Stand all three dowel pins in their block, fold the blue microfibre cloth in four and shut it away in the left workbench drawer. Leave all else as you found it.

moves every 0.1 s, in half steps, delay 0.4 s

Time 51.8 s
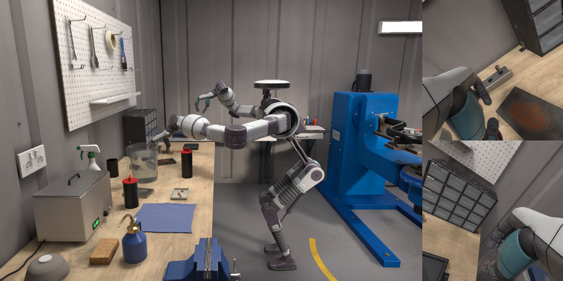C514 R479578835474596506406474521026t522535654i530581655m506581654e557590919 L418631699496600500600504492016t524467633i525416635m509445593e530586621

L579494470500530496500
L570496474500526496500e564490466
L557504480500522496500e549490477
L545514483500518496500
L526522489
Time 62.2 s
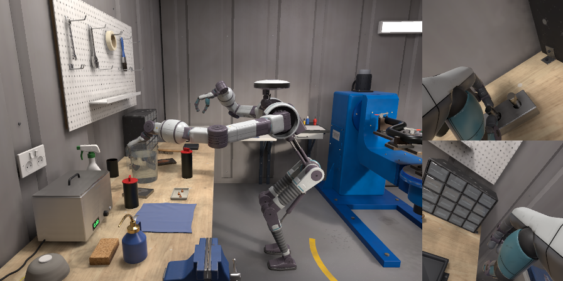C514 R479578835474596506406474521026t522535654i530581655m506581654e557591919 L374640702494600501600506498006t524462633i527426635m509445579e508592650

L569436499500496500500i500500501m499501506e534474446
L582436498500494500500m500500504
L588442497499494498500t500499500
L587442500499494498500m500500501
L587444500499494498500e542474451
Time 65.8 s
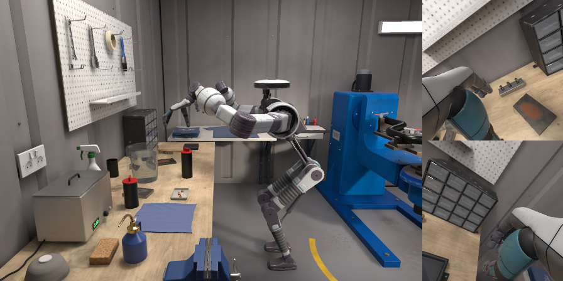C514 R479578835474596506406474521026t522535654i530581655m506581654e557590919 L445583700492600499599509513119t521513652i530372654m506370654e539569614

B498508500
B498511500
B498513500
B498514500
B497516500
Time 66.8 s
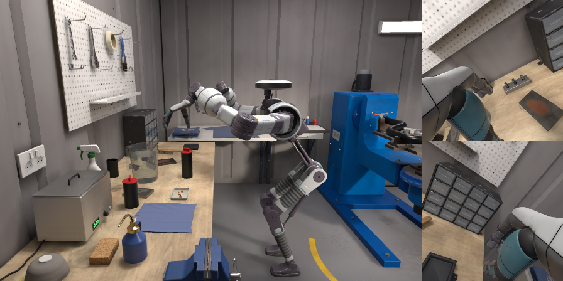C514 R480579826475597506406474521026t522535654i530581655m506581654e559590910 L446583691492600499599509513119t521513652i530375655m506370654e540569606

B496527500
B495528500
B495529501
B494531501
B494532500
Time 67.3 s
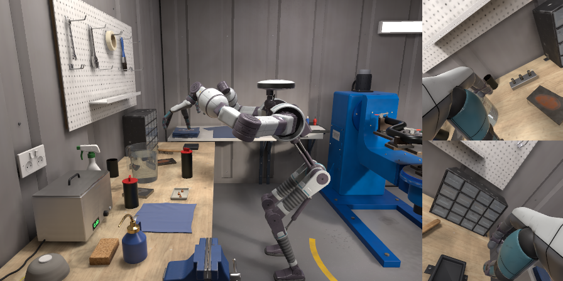C514 R481579814474596506406474521026t522535654i530581655m506581654e560590898 L447583679492600499599509513119t521513652i530375655m506370654e541569594

B494533500
B494534500
B494536500
L500500500 B494537500
B494538500
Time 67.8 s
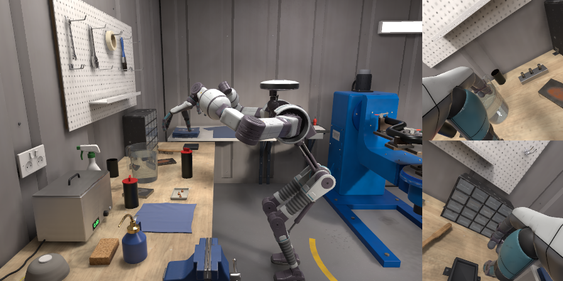C514 R483578798474596506406474521026t522535654i530581655m506581654e562590883 L450583662492600499599509513119t521513652i530375655m506370654e544569578

B493538500
B493539500
B493540500
B493541500
B493541500
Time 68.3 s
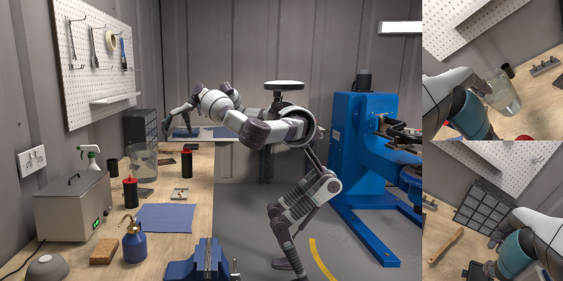C514 R486578778474596506406474521026t522535654i530581655m506581654e564590864 L452583643492600499599509513119t521513652i530375655m506370654e546569559

B493542501
B493542501
B493542500
B493542500
B492542500
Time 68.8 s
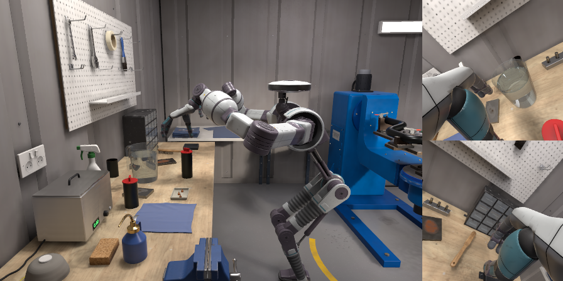C514 R488578757474596506406474521026t522535654i530581655m506581654e567590842 L455583621492600499599509513119t521513652i530375655m506370654e549569538

B492542500
B493543500
B493543500
B493542500
B493541500
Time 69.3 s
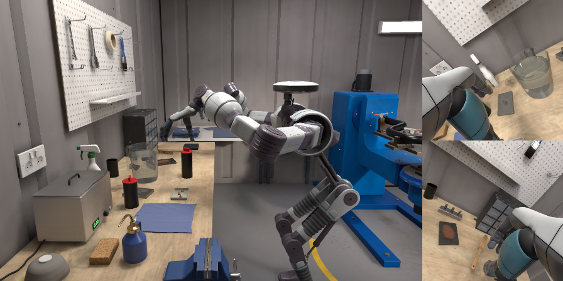C514 R491579734474597506406474521026t522535654i530581655m506581654e569590820 L458583599492600499599509514119t521513652i530375655m506370654e552569516

B493541501
B493540501
B493539500
B493539500
B493538500
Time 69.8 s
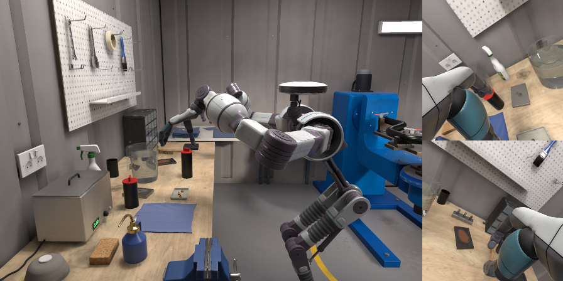C514 R494578712474596506406474521026t522535654i530581655m506581654e572590798 L460583577492600499599509514119t521513652i530375655m506370654e555569493

B493537500
B494536500
B494535500
B494534500
B494533500
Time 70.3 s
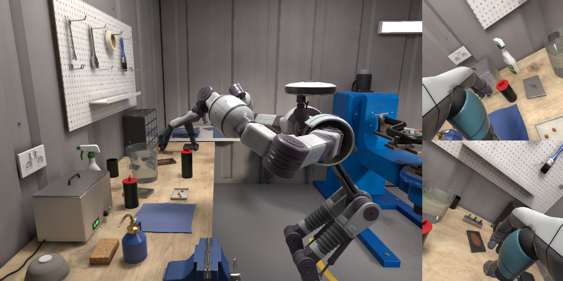C514 R497578691474596506406474521026t522535654i530581655m506581654e575590777 L463583556492600499599509514119t521513652i530375655m506370654e558569472

B495532500
B495530500
B495529501
B495527501
B496525500
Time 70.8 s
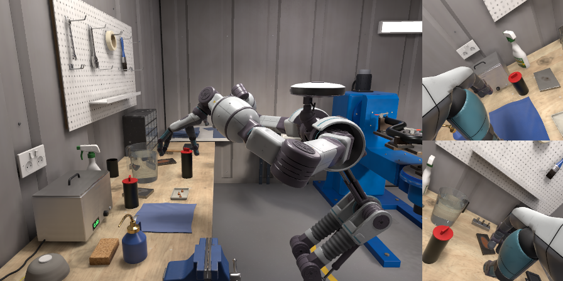C514 R499578673474596506406474521026t522535654i530581655m506581654e577590758 L466583538492600499599509514119t521513652i530375655m506370654e560569454

B496524500
B496523500
B496521500
B497519500
B497517500
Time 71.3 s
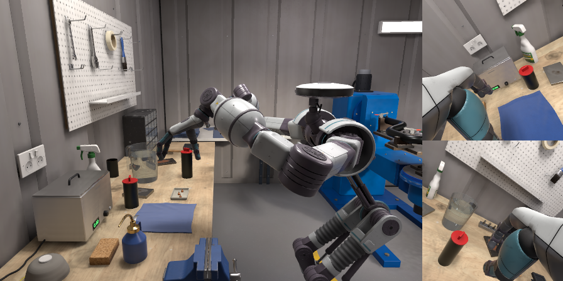C514 R501578658474596506406474521026t522535654i530581655m506581654e579590743 L468583523491600499599509514119t521513652i530375655m506370654e562569439

B497515500
B498513500
B498511500
B498509500
B499508500
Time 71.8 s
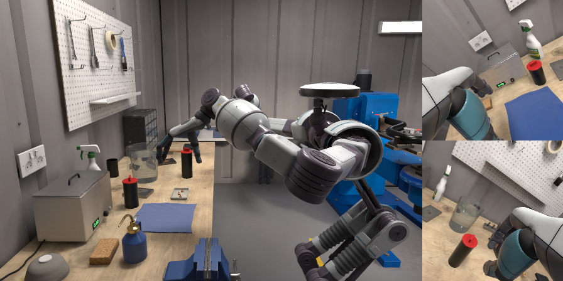C514 R502578648474596506406474521026t522535654i530581655m506581654e580590732 L469583512492600499599509514119t521513652i530375655m506370654e563569428

B499506500
B500504500
hold
hold
hold
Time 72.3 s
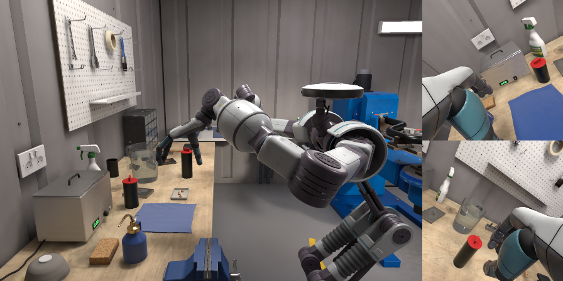C514 R503578643474596506406474521026t522535654i530581655m506581654e581590727 L470583507491600499599509514119t521513652i530375655m506370654e564569422

hold
hold
hold
hold
hold
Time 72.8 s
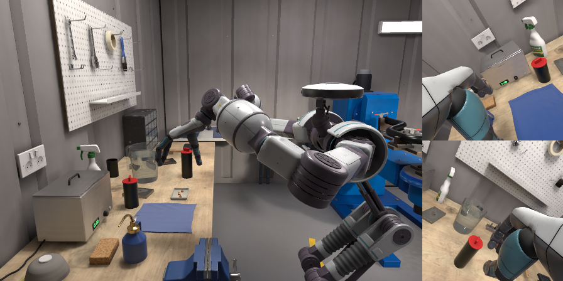C514 R503579642474596506406474521026t522535654i530581655m506581654e581590726 L469583507492600499599509514119t521513652i530375655m506370654e564569421

R496510485499496498500 L502510499500502500500i500498499m500502500
R490520467501492497500 L503522497500504500500t500496501i500501499m500505500
R484530452500490496500 L501528493499506498500t500493501i500504499m500508500
R482534443500488496500 L499530494501506497500t500491501i500505499m500510500
R479542435502486495500 L500536496501508497500t500490500i500505498m500510500
R478546429501484493500 L502540495499510498500t500490500i500506499m500511500
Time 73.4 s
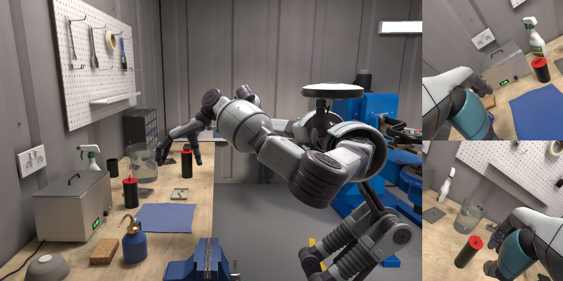C514 R502579641475597506405474520026t522535654i530581655m506581654e580591725 L470583507492600499599509513119t521513652i530376655m506370654e564569421

R476548423501482493500e452522460 L503542492499510498500t500490500i500508500m500511500
R477548421499482494500e457522460 L503546492501510497500t500490500i500509500m500511500
R477550421499482494500e458524457 L505550491501510497500t500489500i500510500m500510500
R477550421499482494500e459528455 L505552491502510499500t500489500i500510500m500510500
R477550421499482494500e458528453 L505554491501510497500t500490500i500511500m500511500
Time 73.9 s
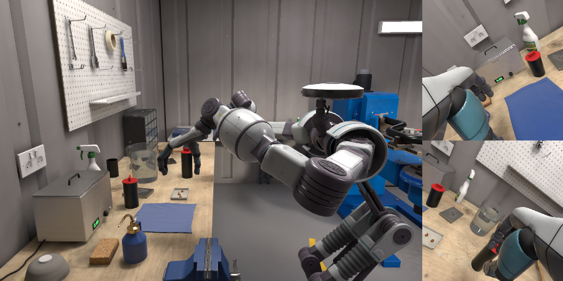C514 R498589626479598504403479508026t522535654i530581655m506581654e569596717 L470592505493600499600507507093t522499653i530385654m506385654e567573419

R475550422499482494500e460528452 L503552492501512497500t500490500i500511500m500511500
R476550423499482494500e463528450 L503552492501512497500t500491500i500511500m500511500
R476548423499482494500e465526450 L503550492499510498500t500491500i500511500m500510500
R477548421500482496500e467524449 L505548491499510498500t500491500i500507500m500505500
R477550421500482496500 L505546491501510497500t500491500i500505500m500505500
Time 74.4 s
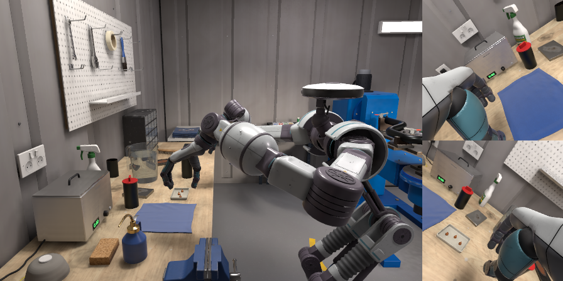C514 R491603603486599501401486491026t522535654i530581655m506581654e555604703 L472606503496600499600504496057t522481653i530403655m506405654e573579415

R476550423499482494500 L503542492502510499500t500497500i500504500
R477550425499484494500 L502542495502508499500t500497500
R477548427499484494500 L502538495499508498500t500496499i500503499
R478544429500484496500 L502532495499508498500t500499500i500501500
R481540436500486496500e478512455 L502530495502506499500t500498500i500502500m500501500
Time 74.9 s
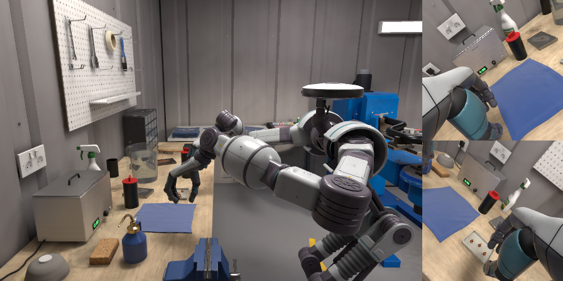C514 R485614584491600500403491476026t522535654i530581655m506582654e547609692 L472618501498600499599502487032t522469653i530416655m506416654e577582413

R484536442498488496500 L502528495502506499500t500493498i500505499m500503499
R486530452498488496500 L502524495t499500500i500499500m499500500
R488526457499490498500 L503520497499504498500t500502500m500499500e504500498
R488520468499492498500 L501518497499504498500t500504501e507496495
R492516475499494498500 L501516497500504500500
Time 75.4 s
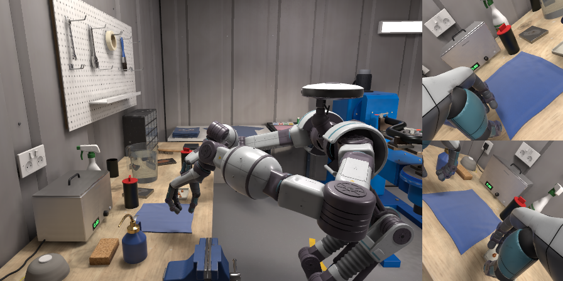C514 R479628564497600500408498462026t522535654i530581655m506582654e539615676 L473628500499600500598501480025t522465653i530420654m506419654e580586411

R496510486 L502512499
R499502494
R500500500
hold
R500502500 L498502501
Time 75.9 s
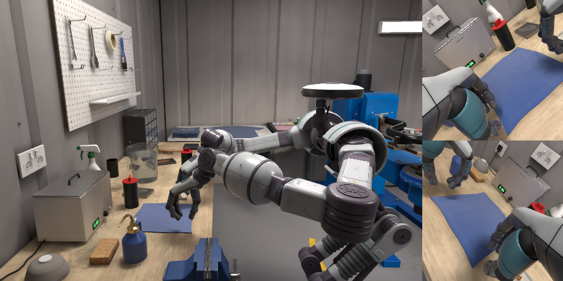C514 R476633555500600500411500455026t522535654i530581655m506582654e537617669 L474633499500600500597500476026t521465653i530419654m506418654e581586410

R500514489 L499514507
R500528476499500503500 L497528514501500502500
R500538470498500505500 L497540519502500504500
R499540472 L496544517502502504500
R500540480e503518492 L497540512
